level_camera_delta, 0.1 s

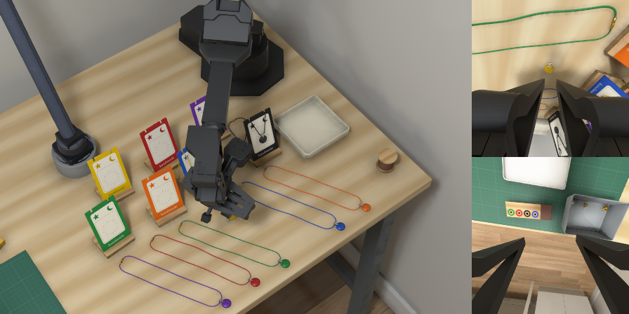R -441 1254 422, -3 100 0, 67 2 75, 66. L -42 1389 868, 16 94 30, -84 -3 54, 15. Camera 1454, -1 81 58, 100 2 0

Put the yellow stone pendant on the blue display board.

R500500500500500500500 L502511500499498498500
